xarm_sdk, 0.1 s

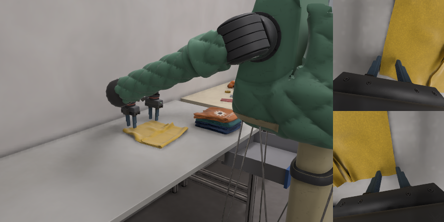R 897 -255 831, 0 5 -100, 100 0 0, 40. L 905 -74 833, -1 -6 -100, -100 0 1, 40. Base. Camera -353 1113 1473, 61 -73 -31, -77 -64 0
right.set_servo_cartesian([896.8, -255.1, 830.8, -179.8, -2.9, 90.1])
right.set_gripper_position(310)
left.set_servo_cartesian([904.6, -73.8, 833.0, 179.6, -3.3, -90.2])
left.set_gripper_position(311)
base.move(0.0, 0.0, 0.0)

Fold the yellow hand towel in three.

right.set_servo_cartesian([896.5, -254.8, 820.7, -179.9, -2.9, 90.1])
left.set_servo_cartesian([904.7, -73.8, 821.0, 179.8, -3.3, -90.2])
